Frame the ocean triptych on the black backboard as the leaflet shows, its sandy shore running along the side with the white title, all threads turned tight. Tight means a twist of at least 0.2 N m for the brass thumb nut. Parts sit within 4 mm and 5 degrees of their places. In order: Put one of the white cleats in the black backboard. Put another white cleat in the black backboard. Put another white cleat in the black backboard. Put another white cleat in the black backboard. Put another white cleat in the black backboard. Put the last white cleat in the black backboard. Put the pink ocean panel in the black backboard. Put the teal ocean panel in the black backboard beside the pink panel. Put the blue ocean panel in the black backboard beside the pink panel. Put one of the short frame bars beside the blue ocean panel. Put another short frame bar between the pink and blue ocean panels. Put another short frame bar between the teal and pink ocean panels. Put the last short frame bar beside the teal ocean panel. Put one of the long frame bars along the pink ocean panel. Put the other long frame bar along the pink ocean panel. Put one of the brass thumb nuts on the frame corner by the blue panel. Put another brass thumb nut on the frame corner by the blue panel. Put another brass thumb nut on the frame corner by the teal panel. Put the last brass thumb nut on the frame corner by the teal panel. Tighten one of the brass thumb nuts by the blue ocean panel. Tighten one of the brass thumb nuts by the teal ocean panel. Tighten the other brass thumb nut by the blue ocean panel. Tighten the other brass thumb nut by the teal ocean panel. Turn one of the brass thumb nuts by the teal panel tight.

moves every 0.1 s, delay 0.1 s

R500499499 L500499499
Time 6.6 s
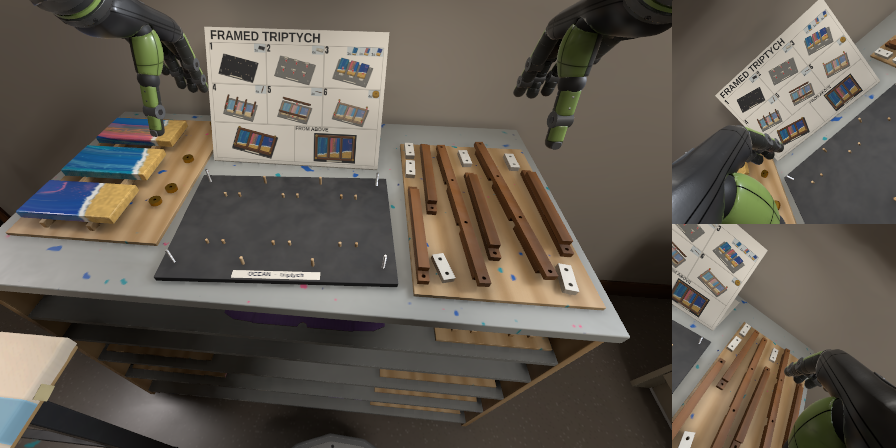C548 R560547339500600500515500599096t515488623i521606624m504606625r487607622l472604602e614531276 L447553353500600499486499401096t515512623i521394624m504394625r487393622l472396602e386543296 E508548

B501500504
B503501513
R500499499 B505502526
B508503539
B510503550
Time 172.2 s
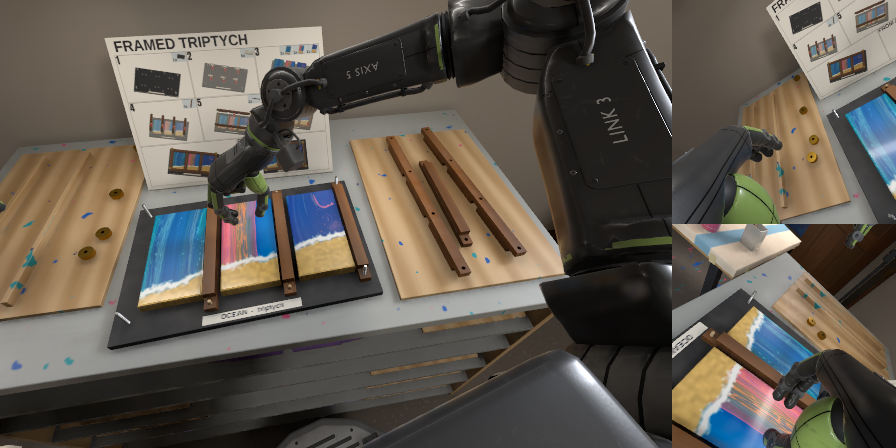C550 R464603345500600500403500477028t515525624i524568625m506568625r490540566l479539559e554529334 L398574305500600501538501407096t515515622i521392623m504391624r488390620l472393600e368555223 E477550

R558499517500501499500
R558499517499501499500
R559499518t500499500m500501500
R558499517
R558499517500501500500
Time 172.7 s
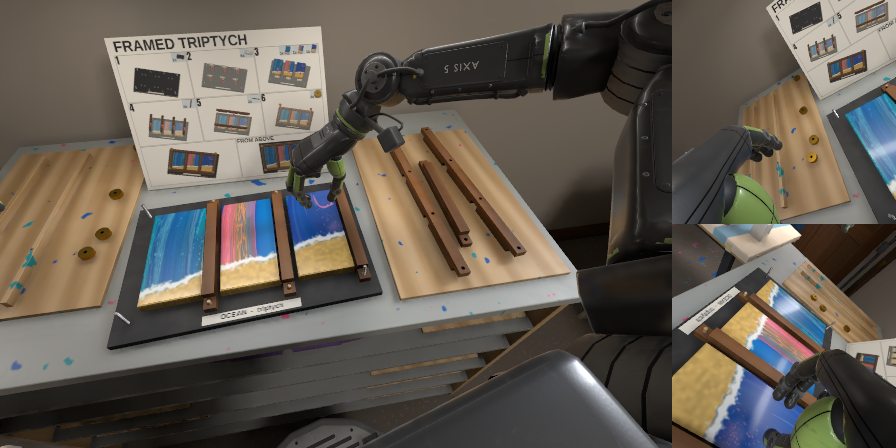C550 R495603354500600500402500479028t515525624i524568625m506568625r490540566l478539559e580533328 L397574305500600501538501407096t515515622i521392623m504391624r488390620l472393600e367555222 E477550

R558499517e534517483
R557499518
R558499518500501499500
R557498517i500501500
R556498517500501499500
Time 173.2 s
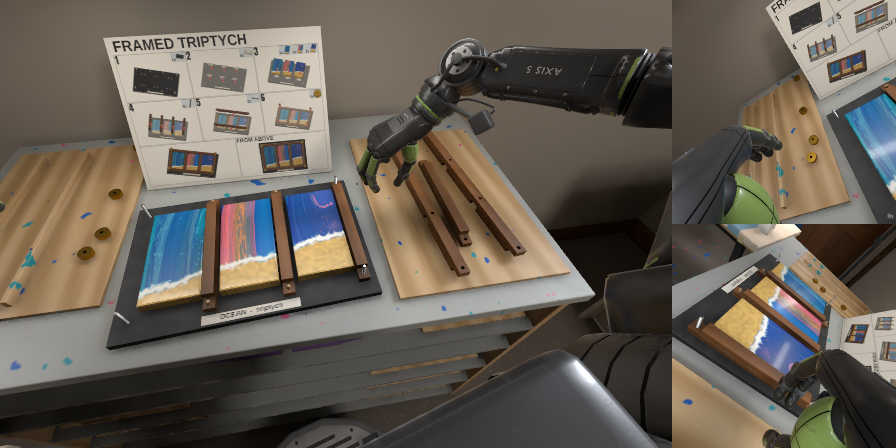C550 R527603364500600500402500481030t515524624i524568625m506569625r490540566l478539559e599541318 L397573305500600501538501407096t515515622i521392623m504391624r488390620l472393600e367555222 E477550

R554499517
R547499515500501500500
R537502511
R523508507
R512510503
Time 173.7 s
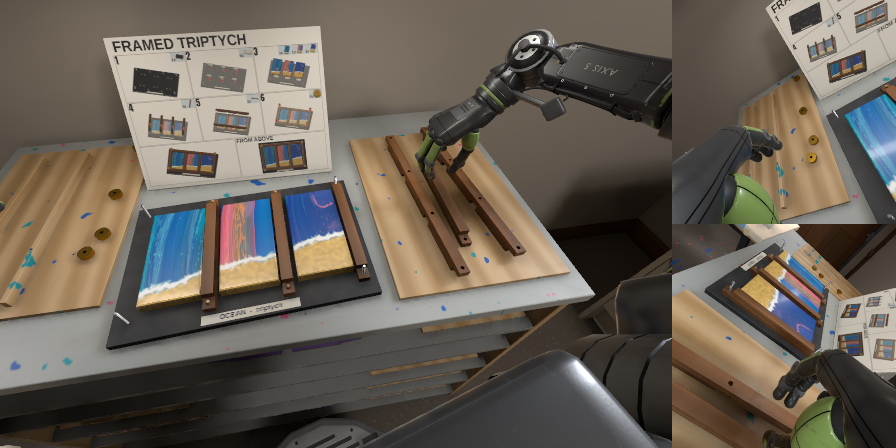C550 R554603372499600500402499482030t515524624i524569625m506569625r490540566l478539559e605545313 L397573305500600501538501407096t515515622i521392623m504391624r488390620l472393600e367555222 E477550

R503505500
R500501499
hold
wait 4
R499498499
hold
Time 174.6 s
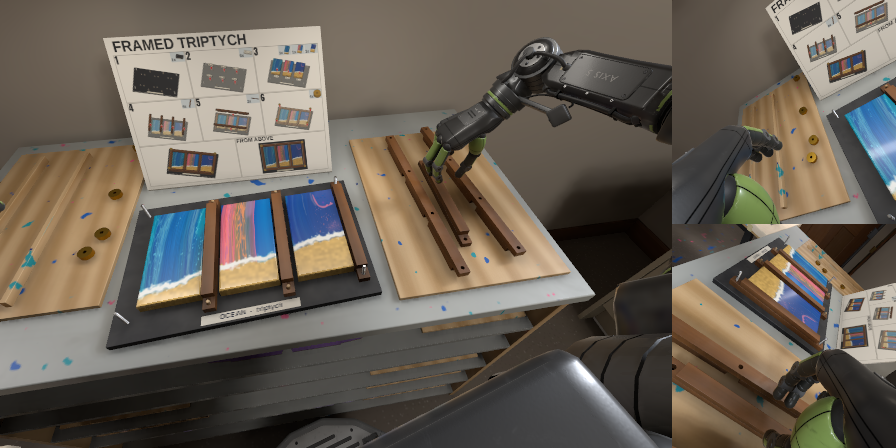C550 R557607373500600500402500482030t515524624i524569625m506569625r490540566l478539559e605546313 L397573305500600501538501407096t515515622i521392623m504391624r488390620l472393600e367555222 E477550

hold
R501509496t500501500i500499500m500499500e501498498
R503519494500501500500t500505499i500498499m500498499r500500499l500500499e502501498
R503520495t500501500i501500500m501500500r499500500l501500500e502505498
R501517496i500499500m500499500r500500501
R500513497r500500501l500500501
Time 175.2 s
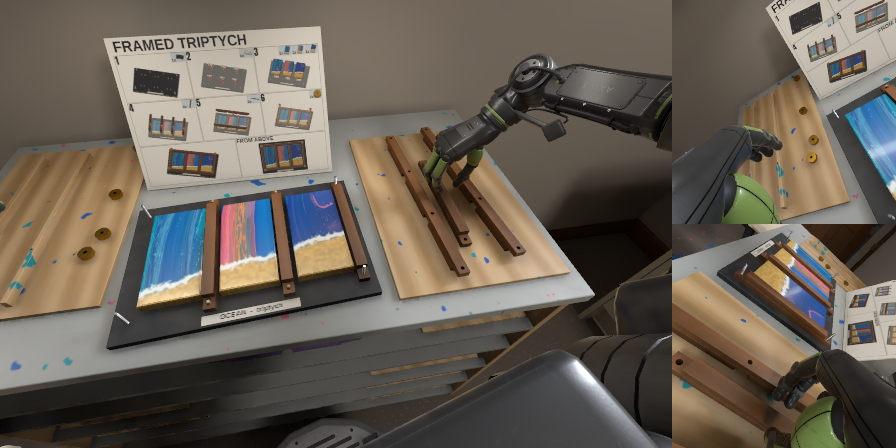C550 R557613372500600500401500483026t515527624i524568625m506568625r490540566l479539559e605547313 L397573305500600501538501407096t515515622i521392623m504391624r488390620l472393600e367555222 E477550

R500509499
R500504499
hold
R500499499m500501500
Rt500505500i500496500m500496500
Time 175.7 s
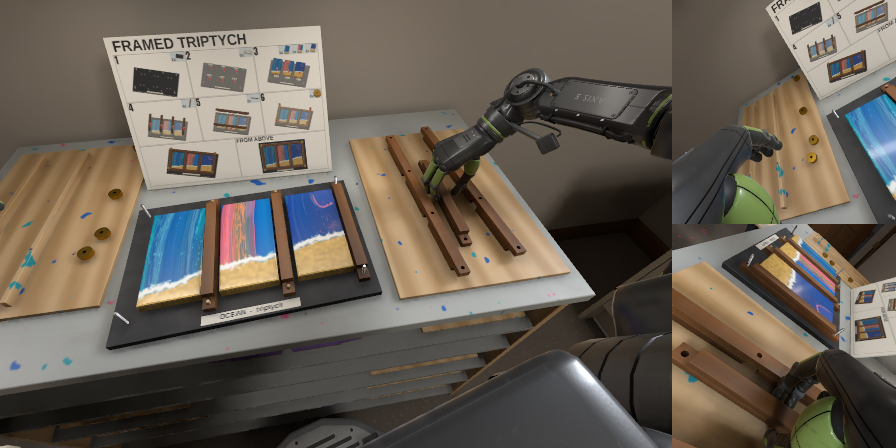C550 R558617371500600500401500483027t515526624i524568625m506567625r490540567l478539560e605548313 L397573305500600501538501407096t515515622i521392623m504391624r488390620l472393600e367555223 E477550

hold
Rt500505500i500496500m500495500
Rt500505500i500495500m500495500
Rm500498500
Rt500505498i500498499m500498499r500500499l501500499
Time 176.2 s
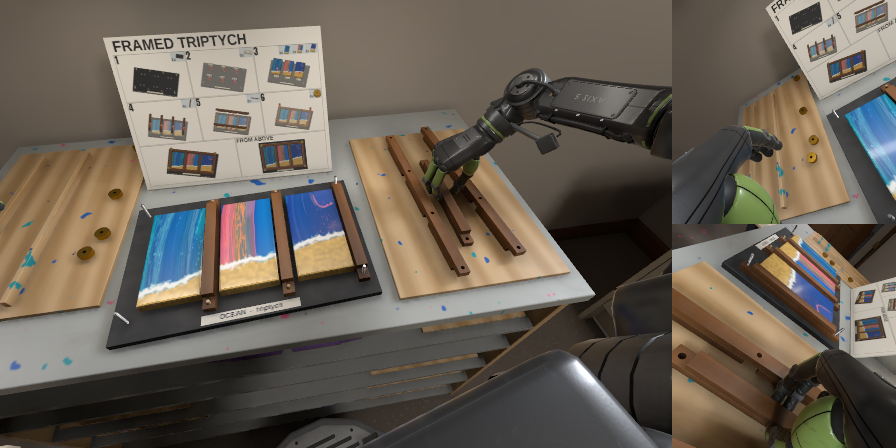C550 R557617372500600500401500483018t515530625i524563626m506563626r490540567l478539560e605548313 L397573305500600501538501407096t515515622i521392623m504391624r488390620l472393600e367555223 E477550

Rt501514495i499495498m500495497r500500497l501500498
Rt502521493i498492497m500491496l501500497
Rt502520493i498491497m500490496r500500497
Rt502521492i498489496m499489495r500500497l501500497
Rr500500497
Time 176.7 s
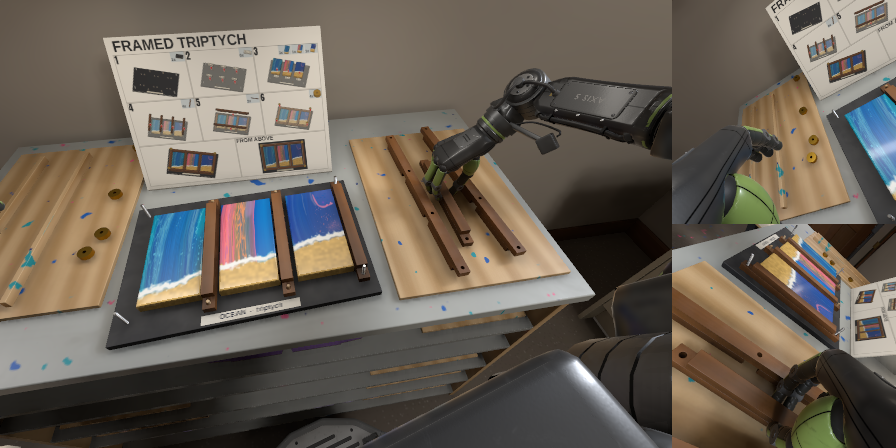C550 R558617372500600500401500483015t515533624i523563625m507563625r490540563l479539557e605548313 L397573305500600501538501407096t515515622i521392623m504391624r488390620l472393600e367555223 E477550

Rr500500497l501500498
Rr500500497l500500498
Rt502521492l500500498
Rr500501497l500500498
R499495499
R496481498
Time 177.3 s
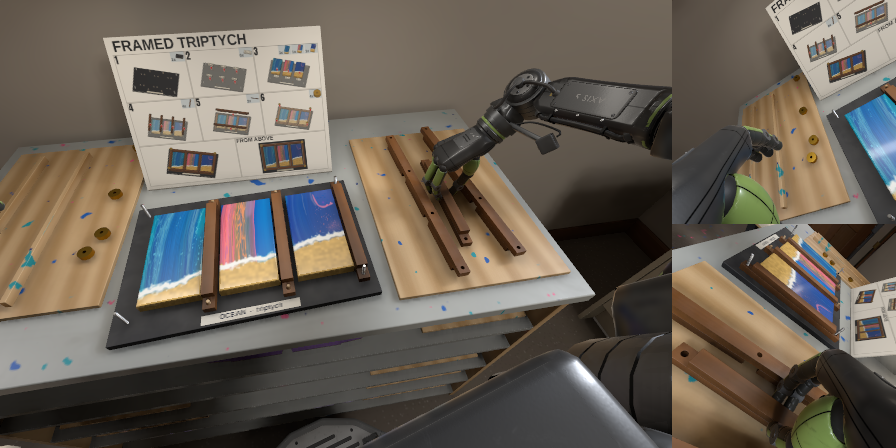C550 R558617371500600500401500483015t515533624i523563625m506562625r490540558l479539553e605548313 L397573305500600501538501407096t515515622i521392623m504391624r488390620l472393600e367555222 E477550

R489466496r500501499l500501499
R471464490
R454473485
R444486482500499499500r499501499l500501499
R439495482e483489515
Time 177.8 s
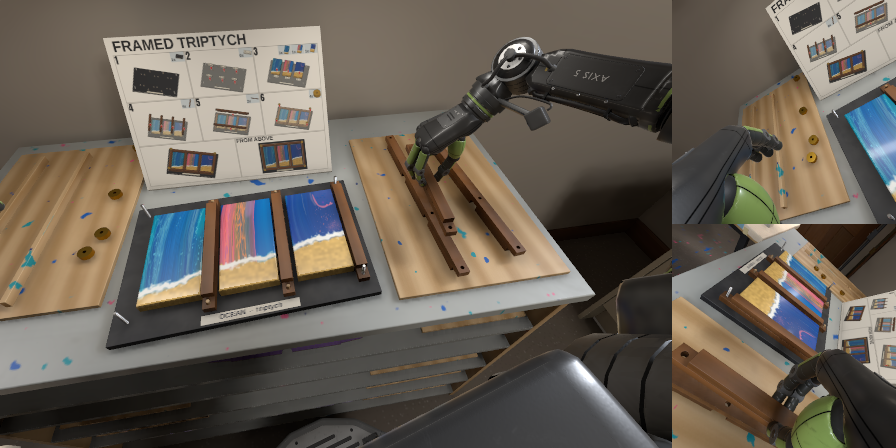C550 R543604367500600500401500483015t515533624i523563625m506562625r490541557l479540552e605544313 L397573305500600501538501407096t515515622i521392623m504391624r488390620l472393600e367555223 E477550

R439499482500499500500e478488518
R439499481e474487519
R440499480
R440499481
R439499481500499501500
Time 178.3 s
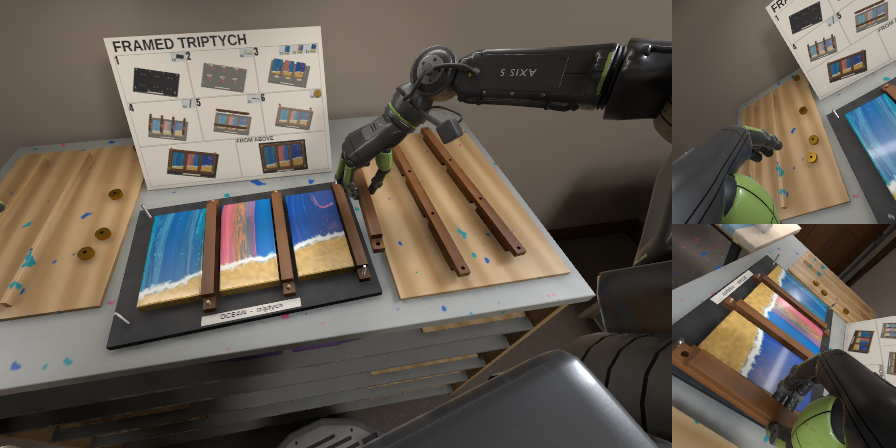C550 R509603358501600500402501481015t515533624i523563625m506562625r490542556l478541551e592538322 L397573305500600501538500407096t515515622i521392623m504391624r488390620l472393600e367555222 E477550

R440499481
R440499482
R440499482
R440499482501499501500
R439499482
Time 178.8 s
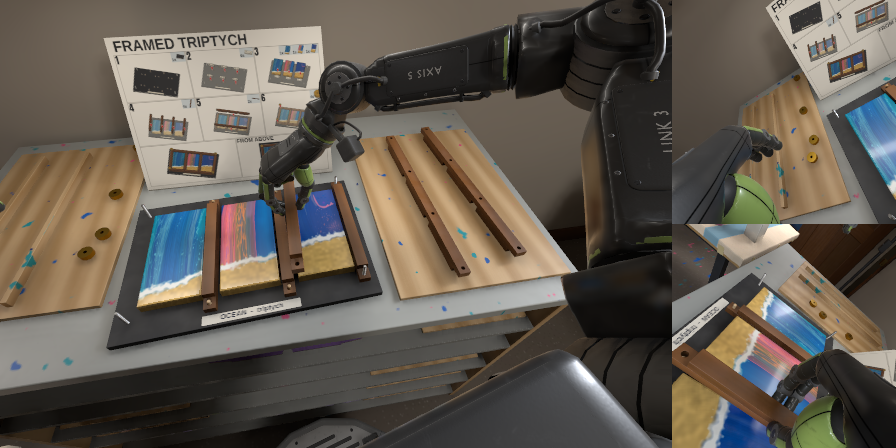C550 R476604348501600499402501480015t515533624i523563625m506562625r490542556l478541551e569533332 L397573305500600501538500407096t515515622i521392623m504391624r488390620l472393600e368555222 E477550

R439499482
R440499482
R440498482500499500500
R440498482t501521493m500490496r500501499l500501500
R441499482501500501500
